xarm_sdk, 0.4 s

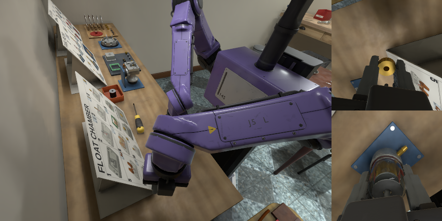R 400 -24 69, 0 0 -100, -62 -78 0, 49. L 550 152 174, 0 0 -100, 85 -53 0, 26. Base. Camera 658 273 603, -41 -58 -70, -86 50 9
right.set_servo_cartesian([399.9, -23.7, 68.9, 180.0, -0.2, -38.3])
right.set_gripper_position(446)
left.set_servo_cartesian([550.1, 151.8, 173.7, 179.8, 0.1, 57.9])
left.set_gripper_position(235)
base.move(0.0, 0.0, 0.0)

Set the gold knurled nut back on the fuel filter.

right.set_servo_cartesian([399.9, -23.6, 68.9, 180.1, -0.2, -38.3])
right.set_gripper_position(638)
left.set_servo_cartesian([550.0, 151.8, 173.9, 179.7, 0.1, 57.9])
left.set_gripper_position(181)
